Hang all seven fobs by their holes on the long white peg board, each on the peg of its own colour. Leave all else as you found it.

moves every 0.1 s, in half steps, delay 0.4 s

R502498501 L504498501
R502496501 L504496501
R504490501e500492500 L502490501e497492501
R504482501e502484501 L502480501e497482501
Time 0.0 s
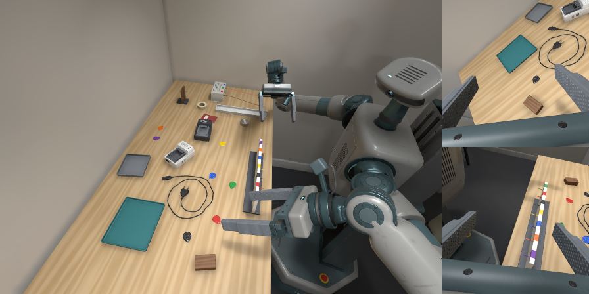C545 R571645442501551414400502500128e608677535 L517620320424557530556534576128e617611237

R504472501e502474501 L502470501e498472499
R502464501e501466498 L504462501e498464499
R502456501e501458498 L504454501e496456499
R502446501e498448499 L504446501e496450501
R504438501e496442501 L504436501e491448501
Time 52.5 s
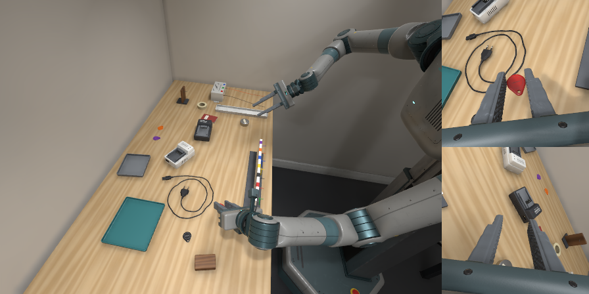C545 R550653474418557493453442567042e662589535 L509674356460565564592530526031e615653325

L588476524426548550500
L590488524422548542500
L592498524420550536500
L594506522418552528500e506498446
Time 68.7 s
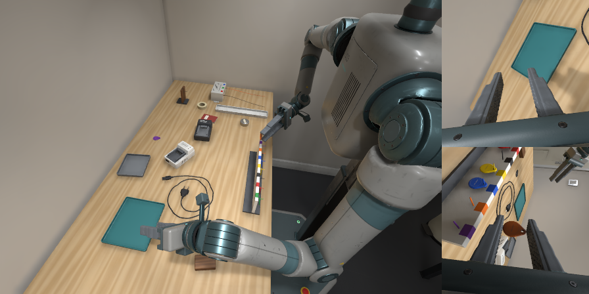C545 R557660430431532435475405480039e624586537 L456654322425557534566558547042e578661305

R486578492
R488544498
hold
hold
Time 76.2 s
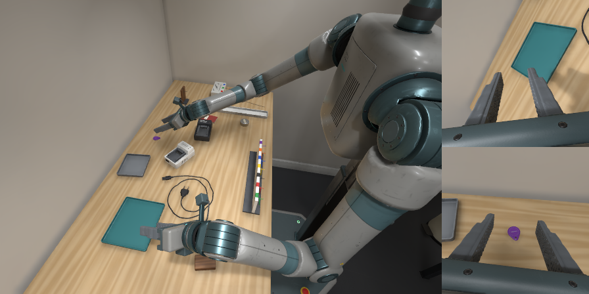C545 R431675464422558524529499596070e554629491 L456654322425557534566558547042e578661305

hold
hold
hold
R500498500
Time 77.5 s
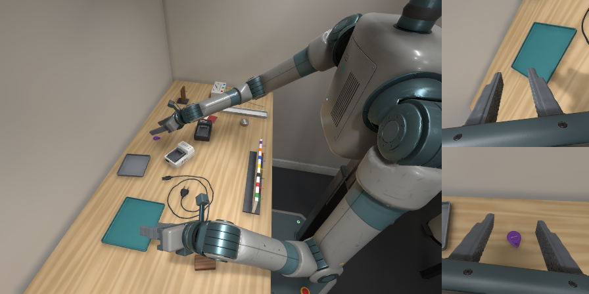C545 R424681466422558525531500595070e551629487 L456654322425557534566558547042e578661305

R488558508
R494550506
R498538502
R500526500
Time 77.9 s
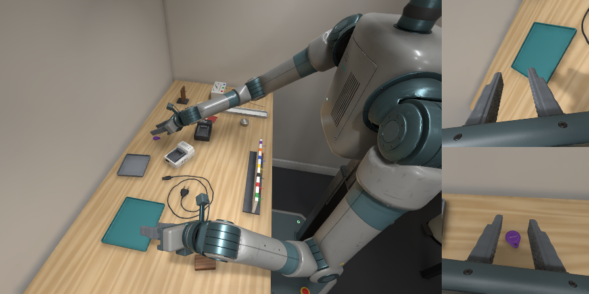C545 R422686467422557526531500595043e550630485 L456654322425557534566558547042e578661305

R502514500
R502504498500498500500
hold
R502498500500500500485
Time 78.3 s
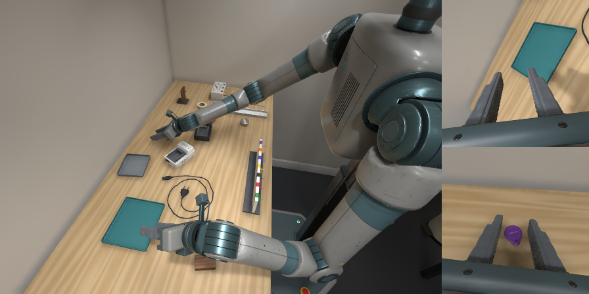C545 R419696469422557526531500595043e548632479 L456654322425557534566558547042e578661305

hold
hold
hold
R502494500
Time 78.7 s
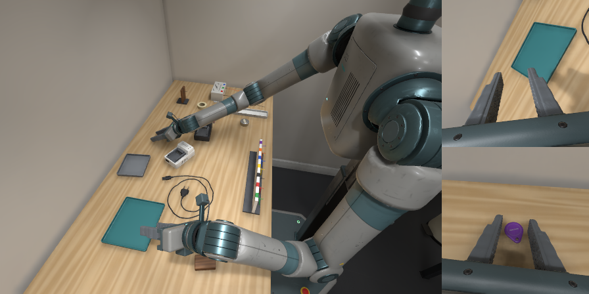C545 R419698469422557526531500595043e548632479 L456654322425557534566558547042e578661305

R504476500500500500496
R508448498
R516418496
R528400496
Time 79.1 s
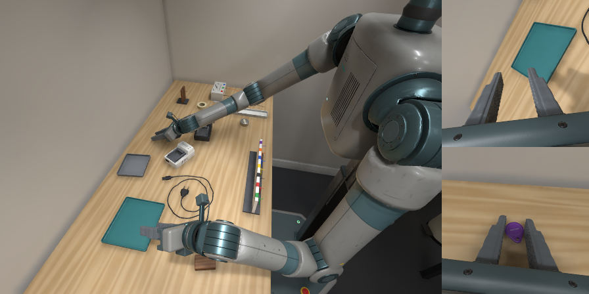C545 R419698469422557526531500595031e548632478 L456654322425557534566558548042e578661305

R538402492
R540418494
R530450494
R514476498
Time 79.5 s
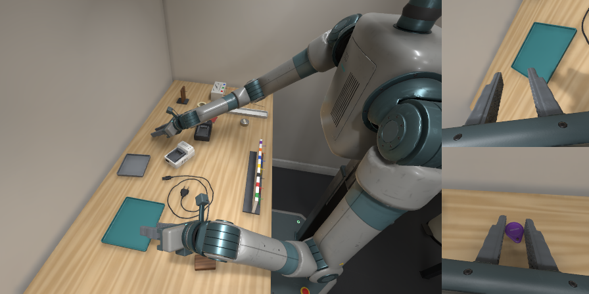C545 R420691468422557526531500595031e549631483 L456654322426557534566558547042e578661305

hold
hold
hold
hold
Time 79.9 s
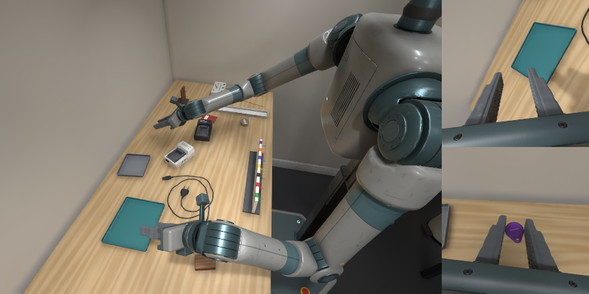C545 R427676467422557526531500595031e553628491 L456654322425557534566558547042e578661305

B494499500
B483497500
B470495500
B459494500
B450493500
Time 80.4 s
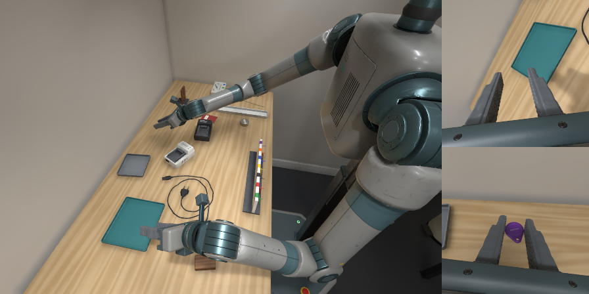C545 R427676467422557526531500595031e553627492 L456654322425557534566558547042e578661305

R506496500 B443491500
B438490500
B437490500
B438491500
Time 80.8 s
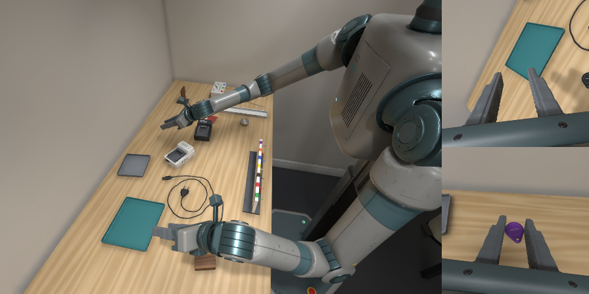C545 R438676467422557526531500595031e565627492 L467654322426557534566558547042e590661304

B441491501
B446492501
B453493500
B463494500
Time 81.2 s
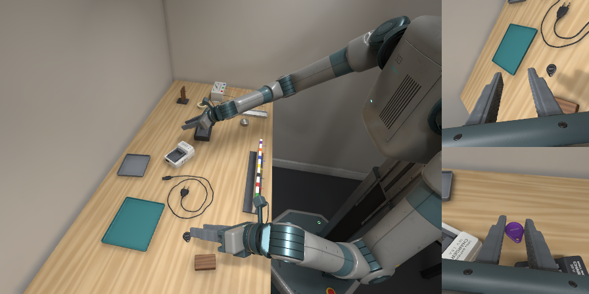C545 R465676467422557526531500595031e591628491 L494654321425557534566558547042e616661304

B475496500
B488498500
hold
hold
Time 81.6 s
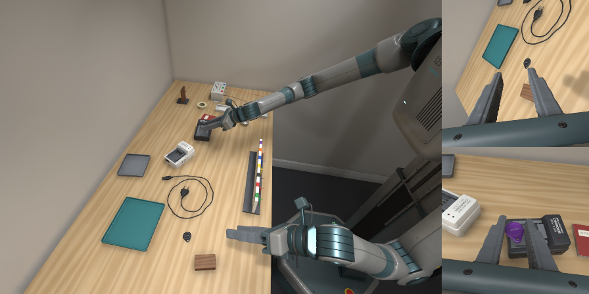C545 R489675466422557526531500595031e615628491 L519653321425557534566558548042e640661304

hold
hold
hold
hold
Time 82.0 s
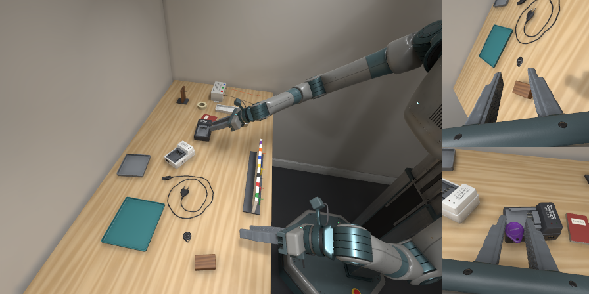C545 R496675466422557526531500595031e622627490 L526653321425557534566558548042e647661304

hold
hold
hold
hold
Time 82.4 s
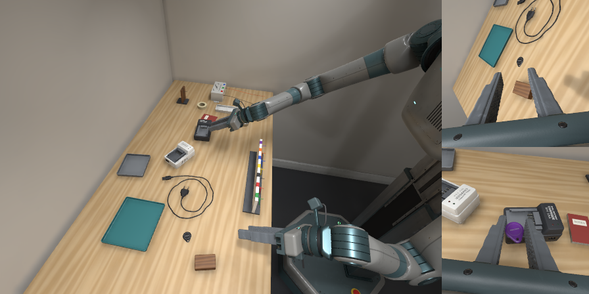C545 R496676466422557526531500595031e622627491 L525654321425557534566558548042e647661304

hold
hold
R518482494496502502500
R538464486490504502500
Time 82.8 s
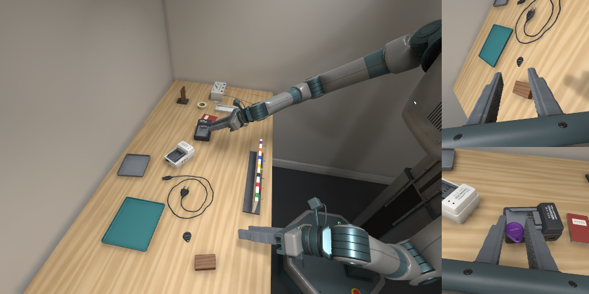C545 R496676466422557526531500595031e622628491 L525654321425557534566558548042e647661304

R566442482472514506500
R586430482452524510500
R594432490432534514500
R592444500418540514500
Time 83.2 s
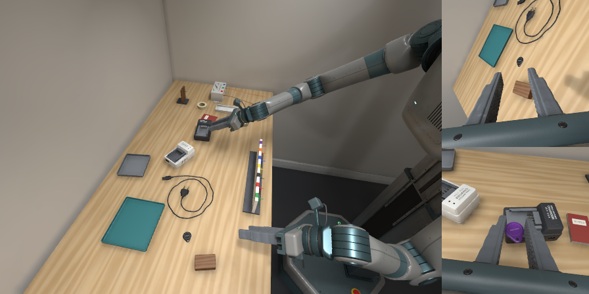C545 R496675466422557526531500595031e622628491 L525654321425557534566558548042e647661304

R588462512412546512500
R586476522408548510500e600532512
R586490526408550508500
R590498524410550504500
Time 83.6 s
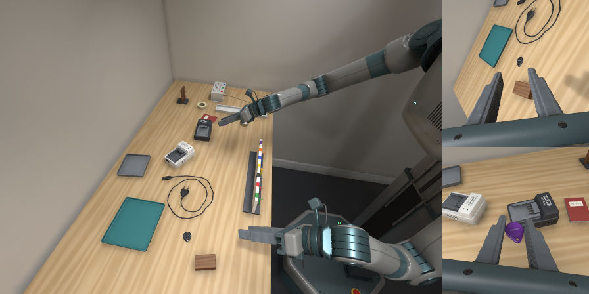C545 R509664463422559520542525587031e632629497 L525654321425557534566558548042e647661304

R592504508412552500500
R590506490412552496500
R588508472414554492500e580552442
R584508460414554490500e572558426
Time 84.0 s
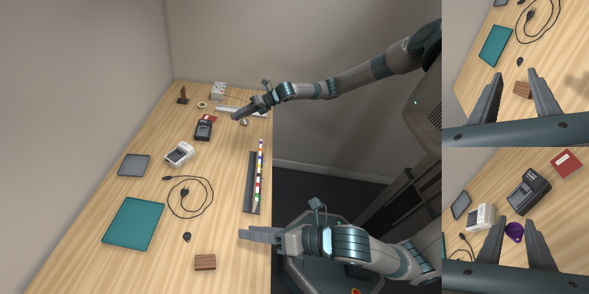C545 R525659466422563508559567546031e650635501 L525654321425557534566558548042e647661304

R582508448416556486500e562560410
R580508442416556484500e552558402
R576506436418558480500e542554392
R574506434418558478500e536552382
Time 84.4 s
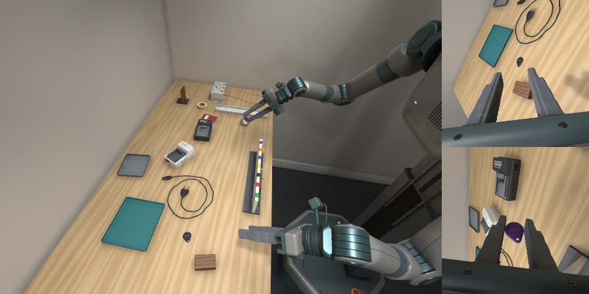C545 R539660467424565499565575493031e667641497 L525654321425557534566558548042e647661304

R572506430420560474500e528546372
R572508428422560472500e524540366
R570514428424560468500e520534360
R568524428426562466500
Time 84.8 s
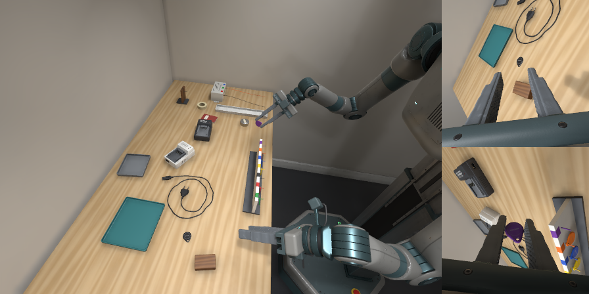C545 R553662459428568489558551436031e678652480 L525654321425557534566558548042e647661304

R560546430428562464500
R550570436434560464500
R522594454450548470500
R492602474466532478500
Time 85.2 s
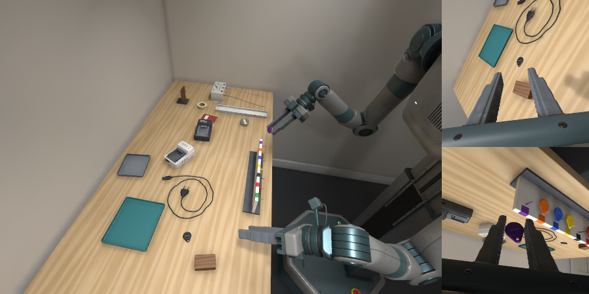C545 R566663447433572480532503405031e685659457 L525654321425557534566558548042e647661304

R468582492482516488500e478500460
R460550502e468502484
R472522504500502500500e474502494
hold
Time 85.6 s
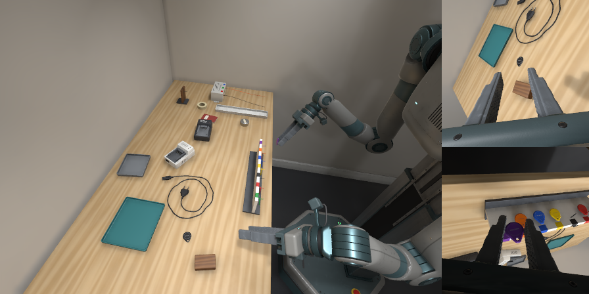C545 R576672436440575472492459409031e690661433 L525654320425557534566558548042e647661304

hold
hold
hold
R494494508
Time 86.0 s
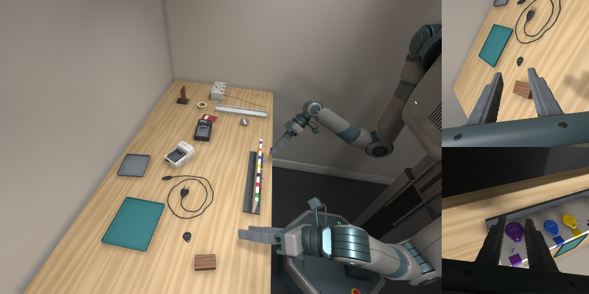C545 R571686434443576469479450416031e685661428 L525654321425557534566558548042e647661304

R488490514498500500500
R484490514
R486494510
R488496506
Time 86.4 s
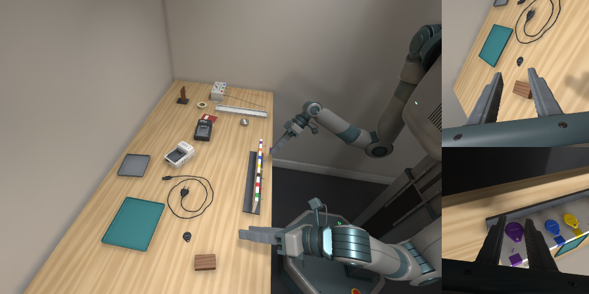C545 R570686434442576470479451416031e685661428 L525654320425557534566558548042e647661304

R492498504
R494500504
R494500504
R492500502
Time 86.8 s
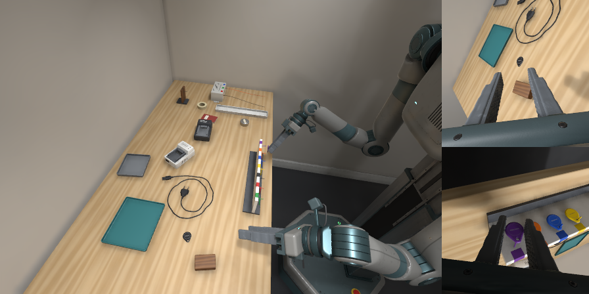C545 R568685436443576469479450416031e682662430 L525654321425557534566558548042e647661304

R490500502
R490500502
R488500504
R488500504
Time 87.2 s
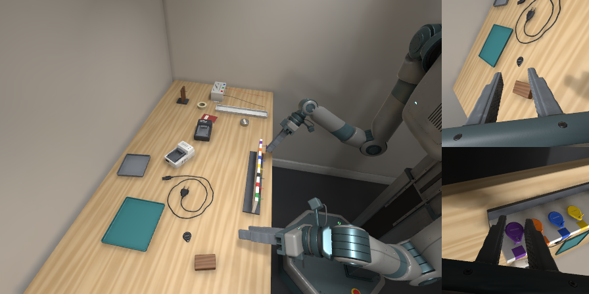C545 R566685436442576469479450416031e680662431 L525654320425557534566558548042e647661304

R488500502
R492500502
R494500502
hold
